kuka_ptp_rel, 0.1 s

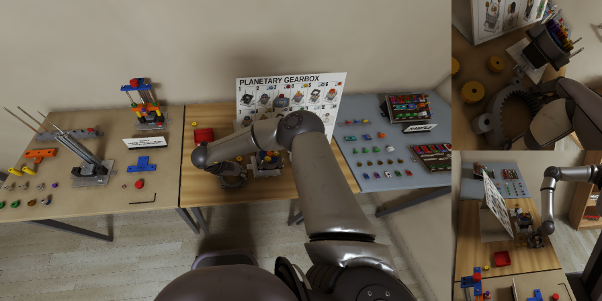R joints 92 8 52 91 85 89 -5, 433 -51 20, 4 0 -100, 0 -100 0, 81, tips 11 -13 102, 18 90 104, 3 90 105, -11 87 102. Torso joints 808. Base. Camera 122 -6 668, 55 -4 -83, -7 -100 0

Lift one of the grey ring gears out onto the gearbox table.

GRIP(75.9)
SET_thumb({thumb_x -0.3, thumb_y -17.9, thumb_z -2.0})
SET_index({index_x 1.2, index_y 10.7, index_z -2.8})
SET_middle({middle_x 0.1, middle_y 5.1, middle_z -0.9})
SET_ring({ring_x 0.0, ring_y 3.5, ring_z -0.6})
